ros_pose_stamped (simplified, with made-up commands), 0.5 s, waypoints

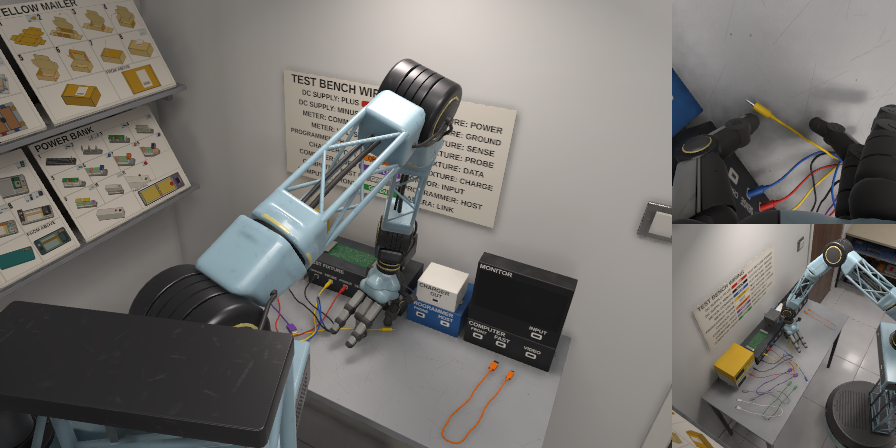R 653 -202 29, -11 10 -99, -74 66 14, 68, tips 0 -46 174, 30 122 159, 0 45 177, -30 124 157. Base. Camera -403 -237 975, 85 12 -52, 15 -99 2
pose: {position: {x: 0.6526, y: -0.2019, z: 0.0287}, orientation: {x: 0.406, y: -0.911, z: -0.066, w: 0.030}}
gripper: {position: 0.0678}
thumb: {thumb_x: 0.0000, thumb_y: -0.0458, thumb_z: 0.1744}
index: {index_x: 0.0303, index_y: 0.1222, index_z: 0.1592}
middle: {middle_x: 0.0000, middle_y: 0.0454, middle_z: 0.1769}
ring: {ring_x: -0.0303, ring_y: 0.1243, ring_z: 0.1572}
base: {forward: 0.0000, left: 0.0000, turn_left: 0.000}

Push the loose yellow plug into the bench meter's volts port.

pose: {position: {x: 0.6198, y: -0.2042, z: 0.0267}, orientation: {x: 0.406, y: -0.910, z: -0.078, w: 0.036}}
gripper: {position: 0.0762}
thumb: {thumb_x: 0.0000, thumb_y: -0.0546, thumb_z: 0.1759}
index: {index_x: 0.0303, index_y: 0.1260, index_z: 0.1555}
middle: {middle_x: 0.0000, middle_y: 0.0453, middle_z: 0.1770}
base: {forward: 0.0001, left: 0.0000, turn_left: -0.001}
